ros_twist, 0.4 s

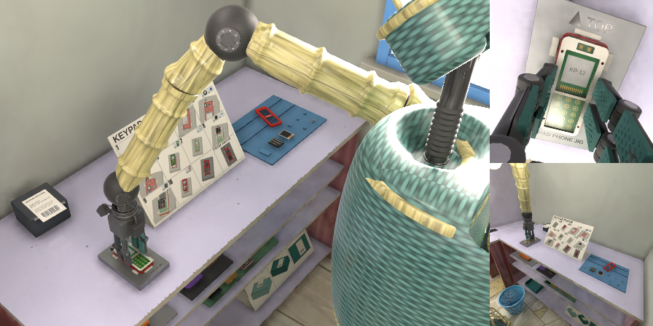R 735 142 55, 1 0 -100, -8 -100 0, 41. Camera -107 826 1264, 43 -62 -65, -82 -58 1

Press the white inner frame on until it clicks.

twist: {linear: {x: -0.001, y: -0.001, z: -0.004}, angular: {x: 0.00, y: 0.00, z: 0.00}}
gripper: {position: 0.036}
